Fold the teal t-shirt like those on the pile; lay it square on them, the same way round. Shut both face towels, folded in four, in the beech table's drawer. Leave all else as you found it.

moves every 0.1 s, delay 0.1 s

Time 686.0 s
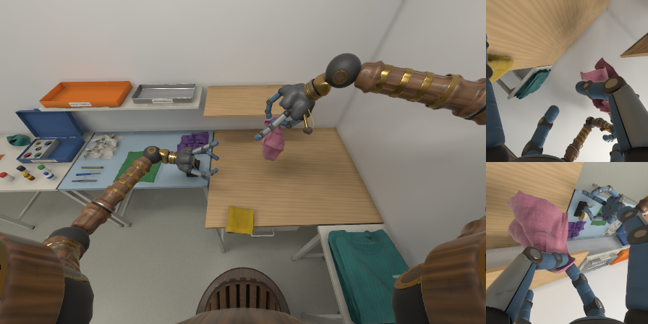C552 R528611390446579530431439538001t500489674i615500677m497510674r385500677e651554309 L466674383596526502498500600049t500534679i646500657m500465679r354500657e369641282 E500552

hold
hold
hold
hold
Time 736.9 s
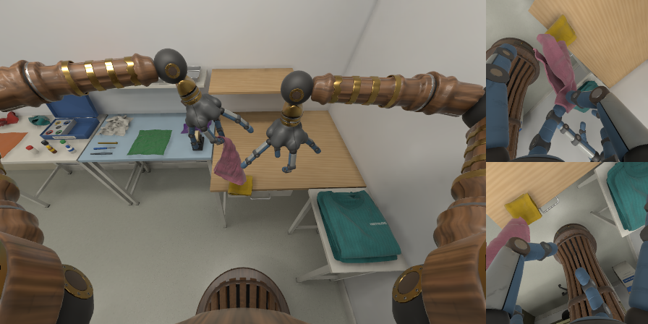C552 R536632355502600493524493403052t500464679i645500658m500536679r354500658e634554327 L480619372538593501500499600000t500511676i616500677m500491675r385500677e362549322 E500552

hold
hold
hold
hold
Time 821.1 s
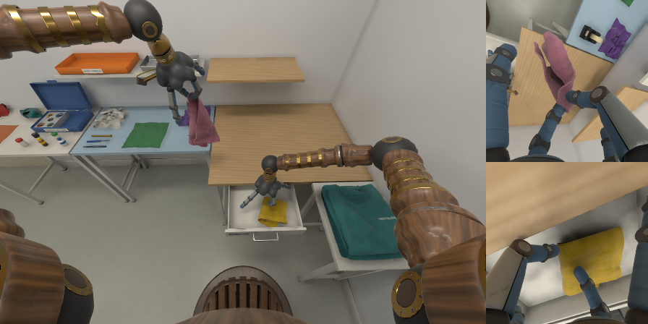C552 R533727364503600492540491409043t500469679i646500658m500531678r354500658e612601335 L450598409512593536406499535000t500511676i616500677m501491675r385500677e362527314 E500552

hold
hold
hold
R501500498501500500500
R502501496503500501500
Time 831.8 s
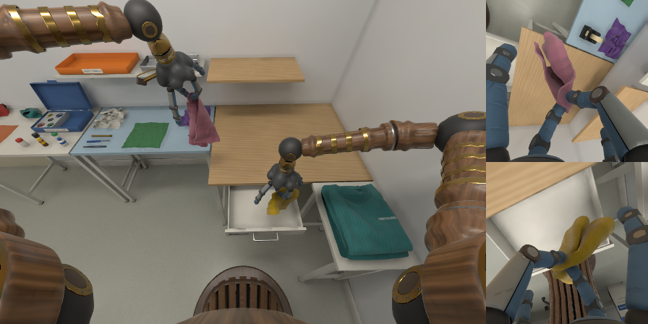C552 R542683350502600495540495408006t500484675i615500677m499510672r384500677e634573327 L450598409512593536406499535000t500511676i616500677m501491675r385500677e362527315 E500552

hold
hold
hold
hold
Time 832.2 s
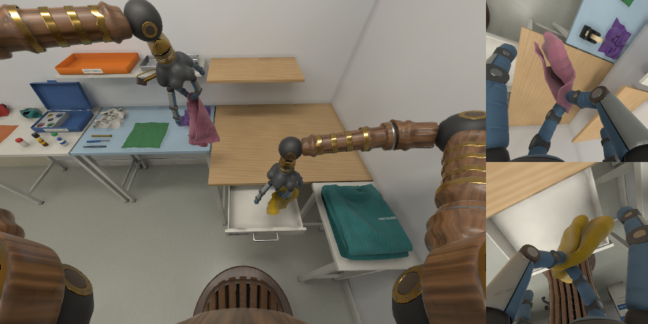C552 R542683350502600495540495408006t500484675i615500677m499510672r384500677e634573327 L450598409512593536406499535000t500511676i616500677m501491675r385500677e362527314 E500552

hold
hold
hold
hold
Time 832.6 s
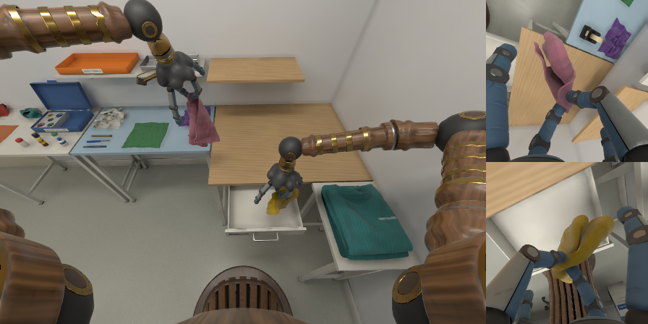C552 R542683350502600495540495408006t500484675i615500677m499510672r384500677e634573327 L450598409512593536406499535000t500511676i616500677m501491675r385500677e362527315 E500552

hold
hold
hold
hold
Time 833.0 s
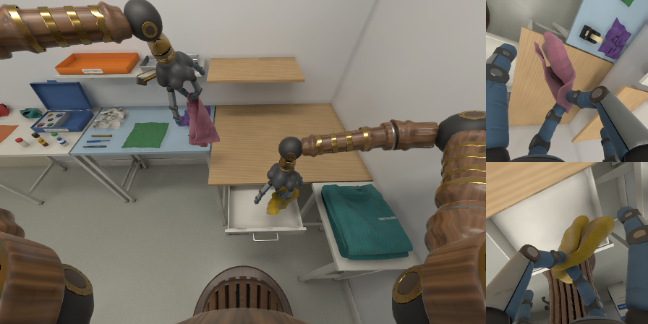C552 R542683350502600495540495408006t500484675i615500677m499510672r384500677e634573327 L450598409512593536406499535000t500511676i616500677m501491675r385500677e362527315 E500552

hold
hold
hold
hold
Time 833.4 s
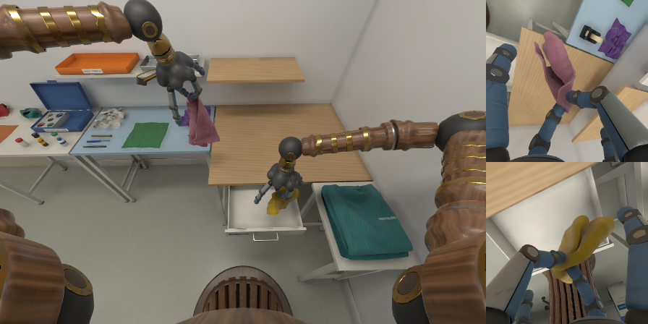C552 R542683350502600495540495408006t500484675i615500677m499510672r384500677e634573327 L450598409512593536406499535000t500511676i616500677m501491675r385500677e362527315 E500552

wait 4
R501491501501504500500
R501483503501508500500e501489500
R501479503501509500500e502489499
R502479504501509500500e503490498
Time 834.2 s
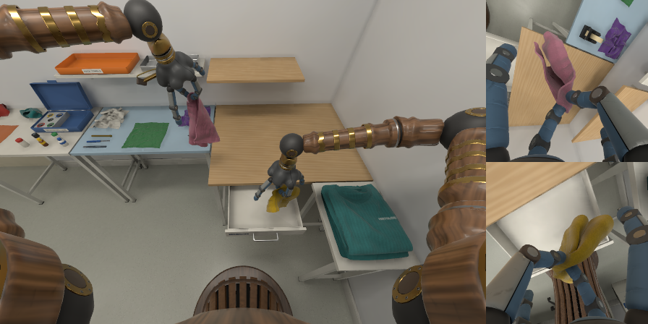C552 R542679351501600496533496406006t500484675i615500677m500510672r384500677e634571327 L450598408512593536406499535000t500511676i616500677m501491675r385500677e362527314 E500552

R502479505501509500500
R501479505501510500500
R501479505501511500500
R502480505501511500500
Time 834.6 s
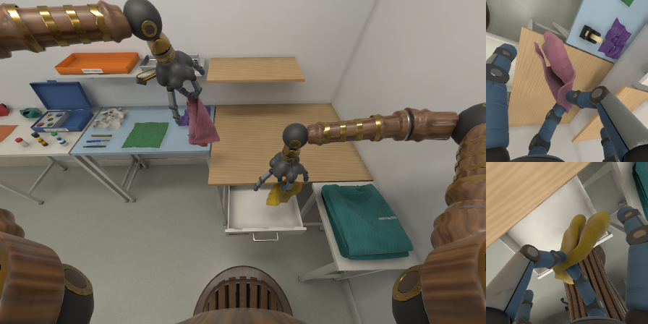C552 R543669353501600497518497402005t500485675i615500677m501509672r384500677e636565326 L450597409512593536406499535000t500511676i616500677m501491675r385500677e362527314 E500552

R502483506502511500500
R501485507502511500500
R501488508501511500500
R501490509500512500500m498476482
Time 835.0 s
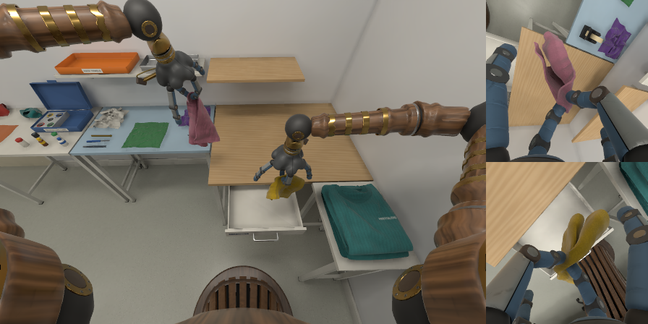C552 R543662357500600500501500400005t500485675i615500677m502509672r384500677e638562324 L450597409512593536406499535000t500511676i616500677m501491675r385500677e362527315 E500552

R501491510500513500500e498497502
R501491510500513500500e497495503
R501491511501513500500
R501492511501513500500
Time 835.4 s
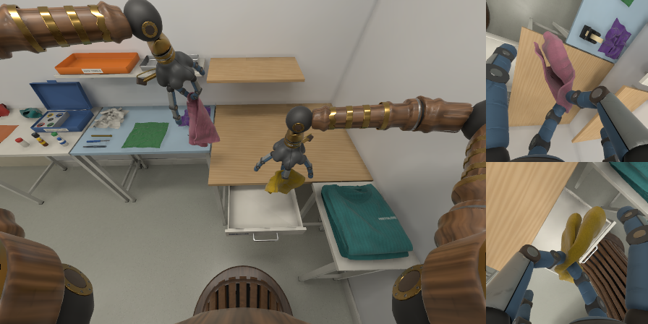C552 R544659362500600500482500402005t500485675i615500677m503509672r384500677e637561324 L449598409512593536406499535000t500511676i616500677m501491675r385500677e362528314 E500552

R501494512500513500500
R502492514500514500500
R502492514500514500500
R501493514500514500500
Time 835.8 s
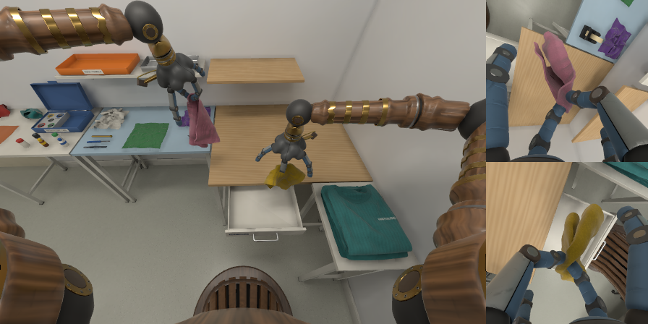C552 R544656368500600500461500408005t500485675i615500677m504509672r384500677e637561325 L449599409512593536406499535000t500511676i616500677m501491675r385500677e362527315 E500552

R501493515500514500500e493497506
R501494515501515500500
R500494516501515500500
R501495516500515500500
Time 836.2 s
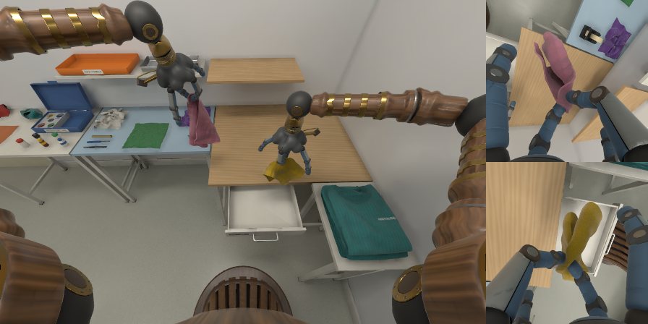C552 R545654375500600500442500419004t500485675i615500677m505508672r384500677e635560327 L450599408512593536406499535000t500511676i616500677m501491675r385500677e362527315 E500552

R501495517500515500500
R501496516500515500500
R501496516500515500500e491498507
R501497515501514500500e491499507
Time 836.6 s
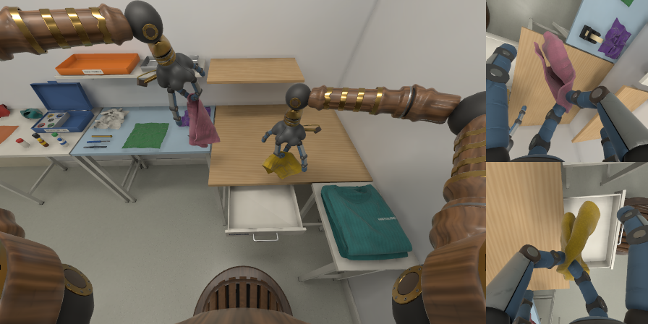C552 R545652382500600499425499434004t500485675i615500677m506508672r384500677e633560328 L450598408512593536406499535000t500511676i616500677m501491675r385500677e362527314 E500552

R501497509501508500500
R501498502500503500500
hold
hold
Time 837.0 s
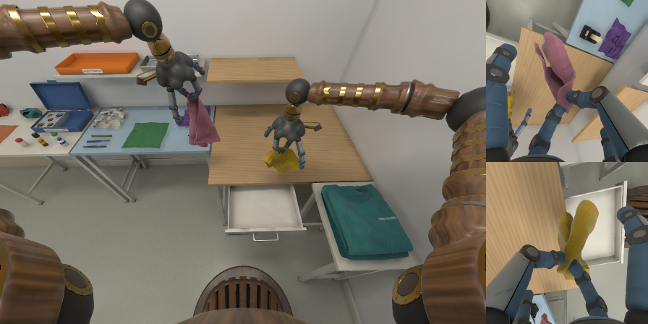C552 R545651386500600500418500443004t500485675i615500677m506508672r384500677e631559330 L450598408512593536406499535000t500511676i616500677m501491675r385500677e362527314 E500552

R501499506500506500500
R501499513500513500500
R501499516500515500500
R501499516501515500500
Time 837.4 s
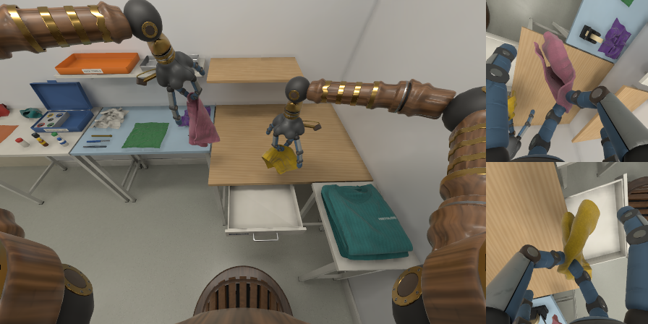C552 R546651390500600499412500453003t500485675i615500677m507508672r384500677e630560331 L450598408512593536406499535000t500511676i616500677m501491675r385500677e362527314 E500552

R502498515501515500500e492500506
R502498515500515500500e492500506
R502499515500515500500e489502508
R502500514501515500500
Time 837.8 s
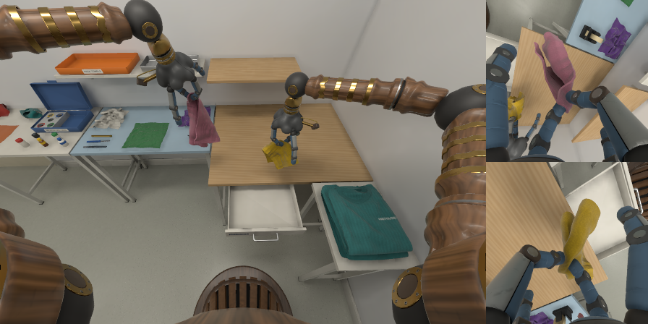C552 R546651397500600499403500475003t500485675i615500677m507508671r384500677e627560333 L450598408512593536406499535000t500511676i616500677m501491675r385500677e362527314 E500552

R502499514501515500500
R502498515500514500500
R502500514500514500500
R501500514501514500500
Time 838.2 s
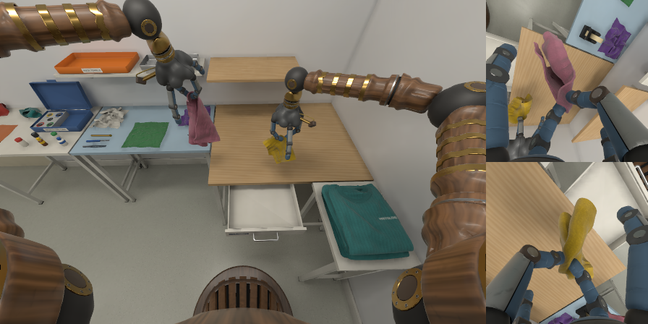C552 R547650404500600499400500497003t500485675i615500677m508507671r384500677e624560335 L450597408512593536406499535000t500511676i616500677m501491675r385500677e362526314 E500552

R502499514501514500500e490502507
R502499513500514500500e489500507
R502500513500513500500
R502501512501512500500
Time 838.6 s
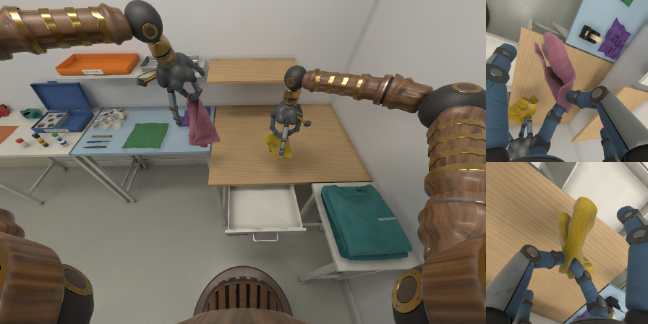C552 R548651411500600499402500518003t500485675i615500677m508507671r384500677e621561337 L450598408512593536406499535000t500511676i616500677m501491675r385500677e362527314 E500552

R502499513501512500500
R502500512501513500500
R502500512501513500500
R502500511500512500500
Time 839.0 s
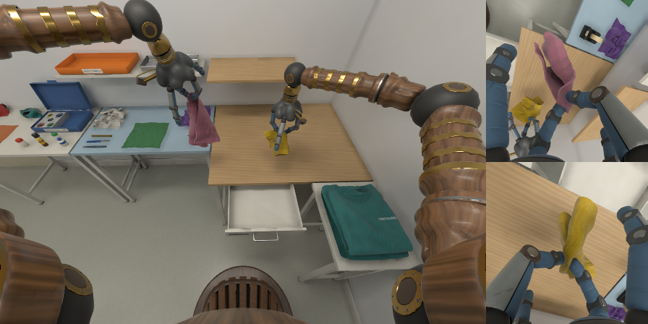C552 R549651417500600500407500537002t500485675i615500677m509507671r384500677e618562339 L450598408512593536406499535000t500511676i616500677m501491675r385500677e362527314 E500552

R502500511500511500500
R502501511501511500500e489502507
R502501510501510500500t500519488e489501507
R502500510500510500500e488503506
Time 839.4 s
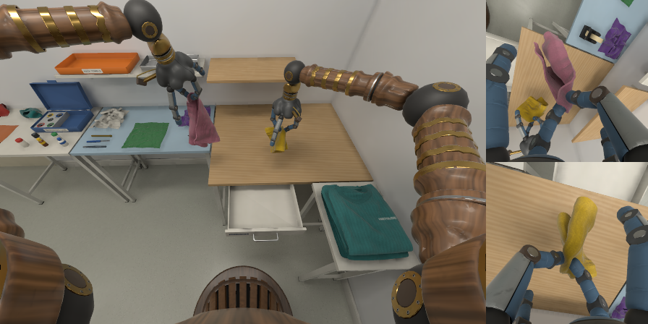C552 R550652422500600500415500552002t500485675i615500677m509507671r384500677e614563341 L450598408512593536406499535000t500511676i616500677m501491675r385500677e362527314 E500552

R502500509500510500500
R502500509501510500500t500519487m490477483
R502501508501509500500
R502501507500508500500
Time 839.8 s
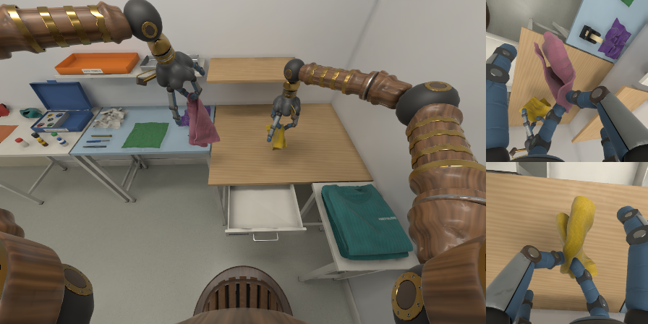C552 R550653427500600500423500564002t500486675i615500677m510507671r384500677e611564343 L450598408512593536406499535000t500511676i616500677m501491675r385500677e362527314 E500552

R501500504500505500500m490477483
hold
hold
hold
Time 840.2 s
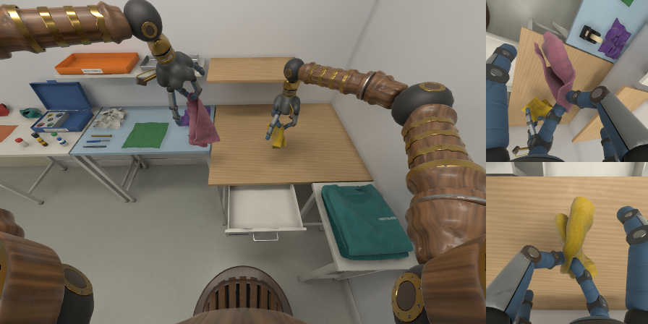C552 R551653429500600500427500569002t500486675i615500677m510507671r384500677e609565343 L450598408512593536406499535000t500511676i616500677m501491675r385500677e362527314 E500552

hold
hold
hold
hold
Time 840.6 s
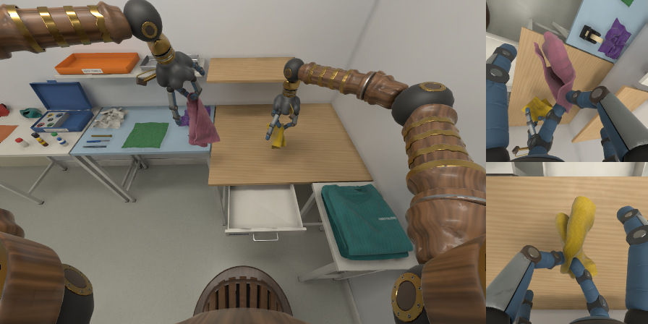C552 R551653429500600500427500569002t500486675i615500677m510507671r384500677e610565343 L450598408512593536406499535000t500511676i616500677m501491675r385500677e362527314 E500552

hold
hold
hold
hold
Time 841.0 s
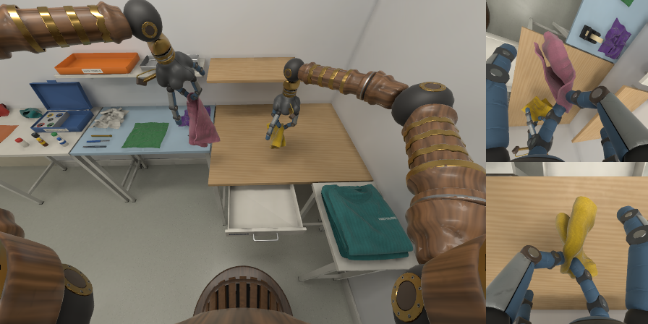C552 R551653429500600500427500569002t500486675i615500677m510507671r384500677e610565343 L450598408512593536406499535000t500511676i616500677m501491675r385500677e362527314 E500552

hold
hold
hold
hold
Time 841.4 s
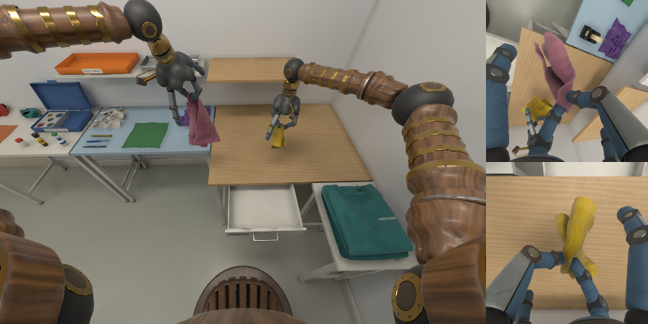C552 R551653429500600500427500569002t500486675i615500677m510507671r384500677e610565343 L450598408512593536406499535000t500511676i616500677m501491675r385500677e362527314 E500552

hold
R500503494
R499508489
R500511486
R501511486e504505498
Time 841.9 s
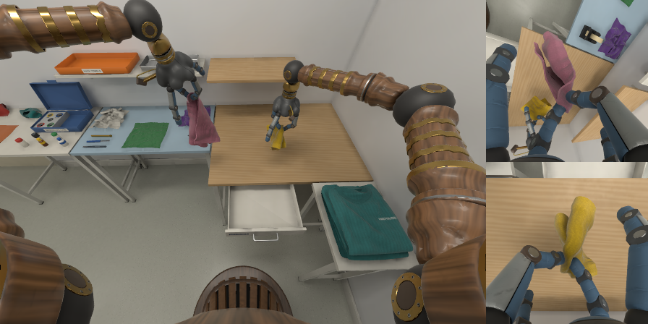C552 R550655427500600500427500569002t500486675i615500677m510507671r384500677e611566343 L450598408512593536406499535000t500511676i616500677m501491675r385500677e362527314 E500552

R500512487e503506498
R500513487e502509499
R500514487e502509498
R501514488e502509498
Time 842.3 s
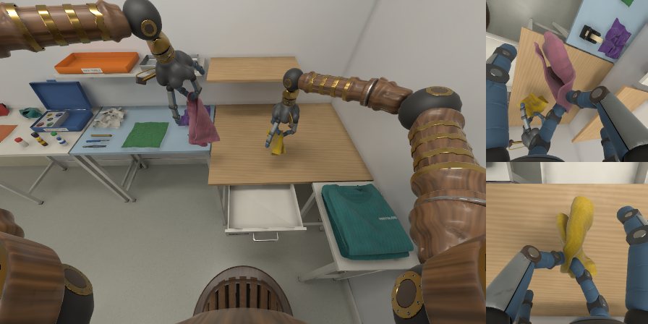C552 R550660421500600500427500569002t500486675i615500677m510507671r384500677e614566341 L450597408512593536406499535000t500511676i616500677m501491675r385500677e362526314 E500552

R501515489e501510499
R501518489e502513498
R503517491500500501500e502511498
R507518492
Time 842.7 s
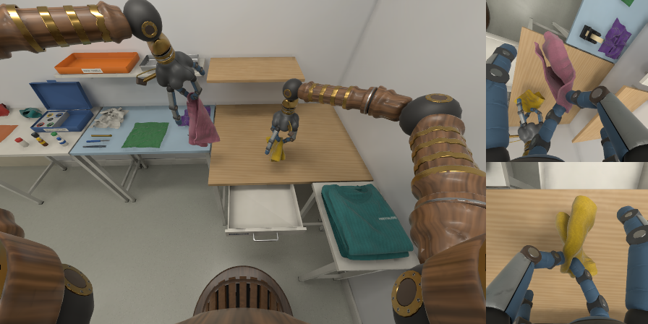C552 R550667417500600500427500569002t500486675i615500677m510507671r384500677e616570340 L450597408512593536406499535000t500511676i616500677m501491675r385500677e362527314 E500552

R512519493
R514519493
R514518494
R515517495
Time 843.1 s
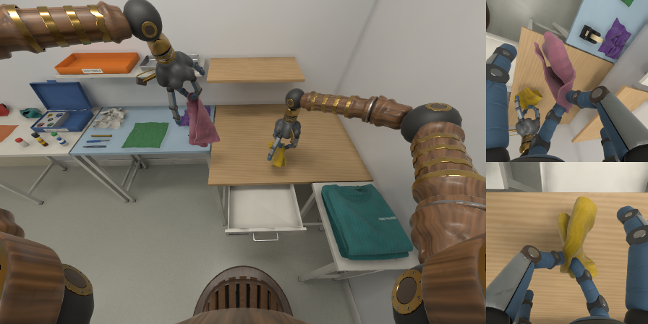C552 R555677414499600500427500569002t500486675i615500677m510507671r384500677e620575337 L450598408512593536406499535000t500511676i616500677m501491675r385500677e362527314 E500552

R516516495
R517516495e504508496
R518515495
R519515496
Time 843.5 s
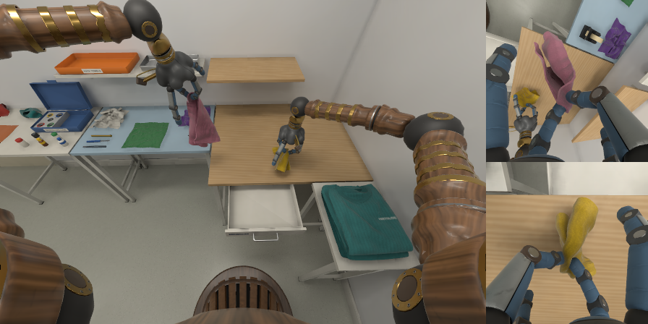C552 R561685412499600500427500569002t500486675i615500677m510507671r384500677e623579334 L449598408512593536406499535000t500511676i616500677m501491675r385500677e362527314 E500552

R518516496
R518515496
R517514495
R516514495
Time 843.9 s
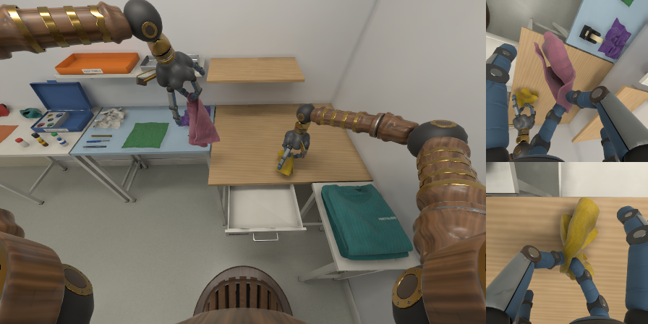C552 R569692411499600500427500569002t500486675i615500677m510507671r384500677e627584331 L449598408512593536406499535000t500511676i616500677m501491675r385500677e362527314 E500552

R516514496e501507498
R516514497
R515512497
R514512496
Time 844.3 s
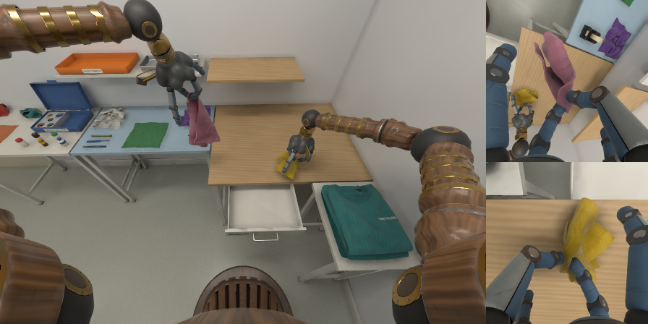C552 R577698410499600500427500569002t500486675i615500677m510507671r384500677e629586329 L449597408512593536406499535000t500511676i616500677m501491675r385500677e362527314 E500552

R514512497
R513512497
R512511497
R511510497
